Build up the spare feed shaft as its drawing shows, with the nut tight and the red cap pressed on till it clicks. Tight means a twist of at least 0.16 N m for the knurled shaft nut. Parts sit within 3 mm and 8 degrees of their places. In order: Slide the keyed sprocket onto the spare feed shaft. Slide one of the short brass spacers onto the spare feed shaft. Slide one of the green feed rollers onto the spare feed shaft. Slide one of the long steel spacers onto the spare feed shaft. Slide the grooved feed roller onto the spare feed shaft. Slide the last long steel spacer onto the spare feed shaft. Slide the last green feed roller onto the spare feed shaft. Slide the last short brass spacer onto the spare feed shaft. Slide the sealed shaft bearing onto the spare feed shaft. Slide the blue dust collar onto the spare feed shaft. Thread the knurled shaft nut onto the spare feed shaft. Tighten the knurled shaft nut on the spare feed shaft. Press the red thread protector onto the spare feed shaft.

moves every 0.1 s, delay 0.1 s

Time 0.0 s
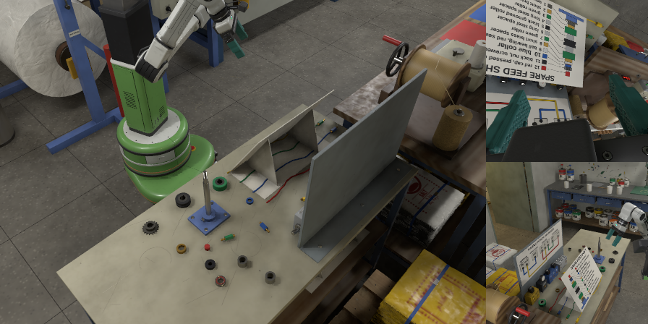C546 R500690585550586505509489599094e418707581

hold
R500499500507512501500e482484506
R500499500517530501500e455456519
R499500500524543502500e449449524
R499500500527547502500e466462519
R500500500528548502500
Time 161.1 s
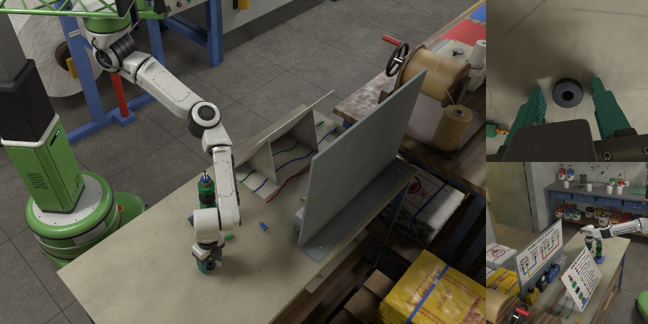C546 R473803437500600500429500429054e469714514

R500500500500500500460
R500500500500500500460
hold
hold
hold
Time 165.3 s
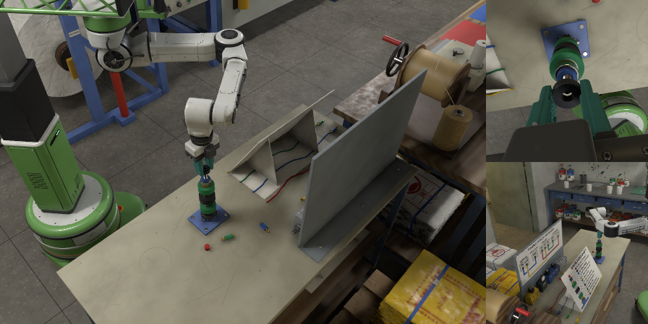C546 R469741485500600500429500429031e488679565

R500505500
R500505500
R499506500
R499506500
R500505500
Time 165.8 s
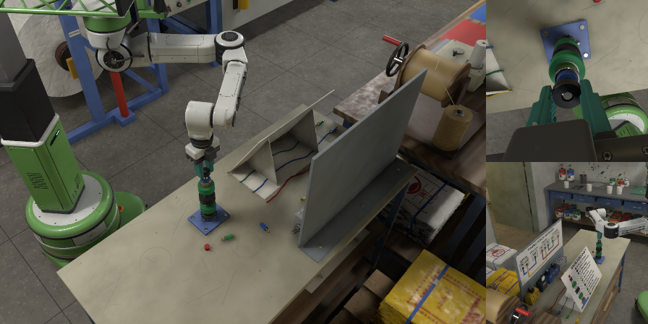C546 R469744485500600500429500429031e488681565

R500505500
R500505500
R500505500
R500504500
hold
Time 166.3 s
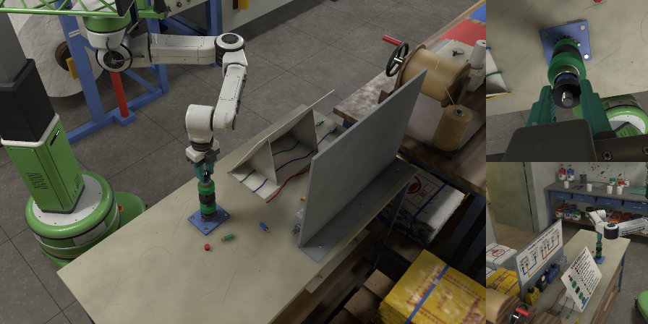C546 R469747485500600500429500429031e488682565

hold
R500502500500522500500e500498499
R500502500500545500500
R500502500500556500500e500498499
R500502500500557500500
R500502500500557500500e500498499
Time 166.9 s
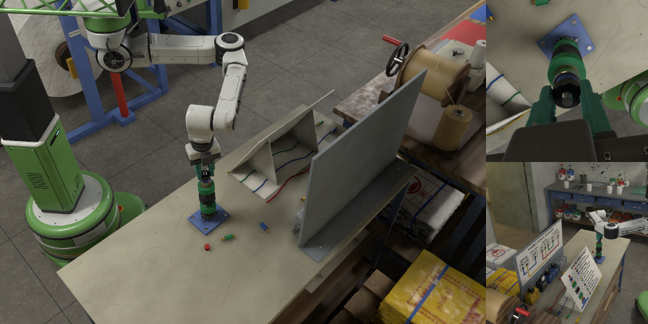C546 R469747485500600500402500481031e488681565

R500502500500557500500
R500502500500557500500e500497499
R500502500500557500500
R499502500500557500500
R499502500500557500500e500499499
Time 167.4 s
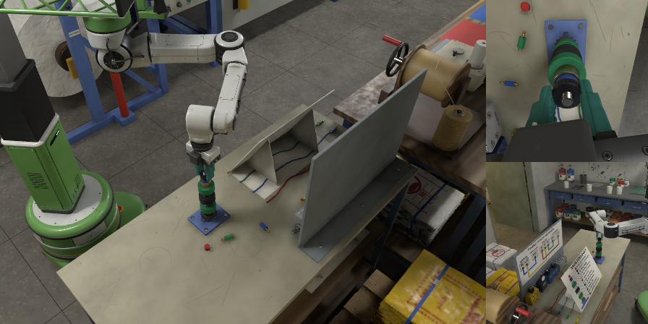C546 R469747485500600500432500573031e488681565

R499502500500557500500
R499502500500558500500e500498499
R499502500500558500500
R499502500500557500500
R499502500500557500500e500499499
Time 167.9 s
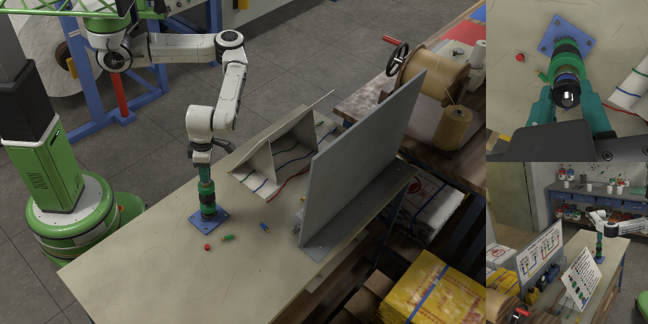C546 R469747485500600500525500597031e489680565

R499502501500557500500
R499502501500557500500
R499502501501554500511e500500498
R499502501501535500500
R499502501500515500500
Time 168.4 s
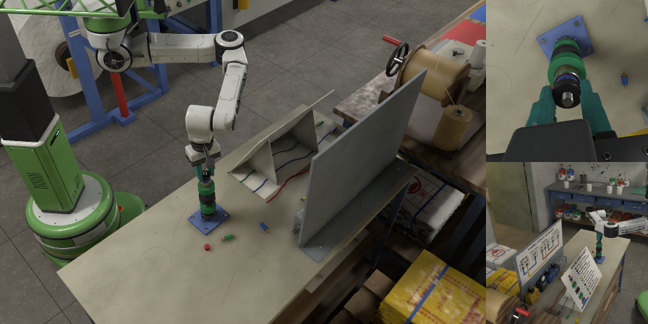C546 R469747485500600500594500535031e489679564

hold
hold
R500500500
R500499500500496500500
R500499500500478500500e500499499
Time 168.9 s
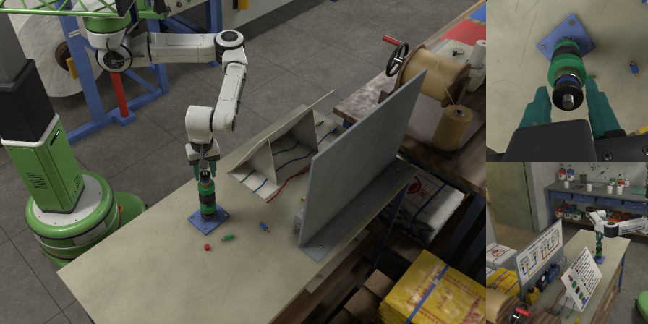C546 R469747485500600500596500530042e488680565

R500500500500458500500
R500500500500448500500e500500499
R500500500500446500500
R500500500500445500500e500499499
R500500500500445500500
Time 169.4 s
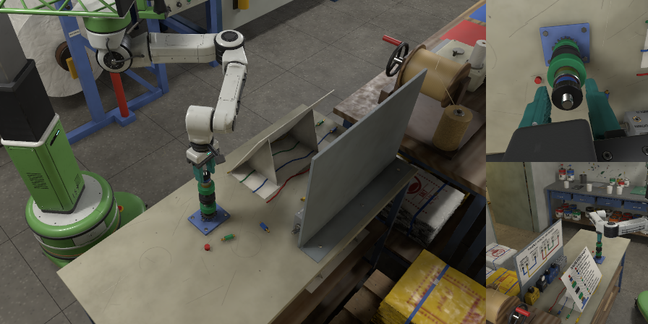C546 R469747485500600500547500588042e488680565

R500499500500445500500
R500499500500446500500e500501500
R500500500500446500500
R499500500500445500500e500501500
R499500500500445500500
